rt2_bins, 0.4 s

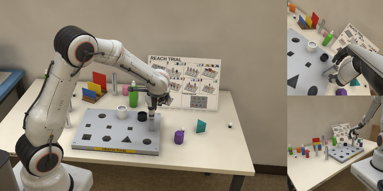R 614 -218 909, 2 1 -100, 97 22 2, 53, tips 21 29 177, 34 103 178, 9 104 178, -14 58 93, -30 56 84. Base. Camera -450 -491 1736, 80 24 -56, 30 -95 2

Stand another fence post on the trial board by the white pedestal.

0 128 128 140 128 128 128 155 128 128 128 128 128 128 128 128 128 128 128 128 128 128 128 128 128 128
